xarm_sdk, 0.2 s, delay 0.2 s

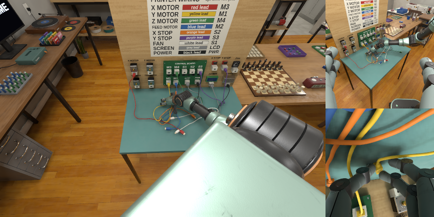R 559 -501 22, 68 -10 -73, 33 93 18, 12, tips 0 -15 149, 12 21 147, -12 6 145. L 429 128 554, 0 -96 -29, -100 0 0, 126, tips 0 75 145, 12 -74 147, -12 -74 147. Base. Camera 106 -51 746, 45 -42 -78, -68 -73 0
right.set_servo_cartesian([559.3, -501.1, 21.5, 165.9, 41.5, 151.0])
right.set_gripper_position(78)
right.move_thumb(0.0, -15.2, 149.1)
right.move_index(11.5, 21.5, 146.9)
right.move_middle(-11.5, 5.5, 144.8)
left.set_servo_cartesian([429.3, 127.9, 554.1, 179.6, -73.2, -89.6])
left.set_gripper_position(850)
left.move_thumb(0.0, 75.1, 145.5)
left.move_index(11.5, -74.1, 146.5)
left.move_middle(-11.5, -74.1, 146.5)
base.move(0.0, 0.0, 0.0)

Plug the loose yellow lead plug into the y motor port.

right.set_servo_cartesian([559.5, -500.4, 17.5, 165.5, 41.2, 150.8])
right.set_gripper_position(130)
right.move_thumb(0.0, -26.2, 143.2)
right.move_index(11.5, 21.2, 146.9)
right.move_middle(-11.5, 0.3, 142.9)
left.set_servo_cartesian([430.6, 127.8, 553.7, 179.2, -73.2, -89.3])
base.move(0.0, 0.1, 0.0)
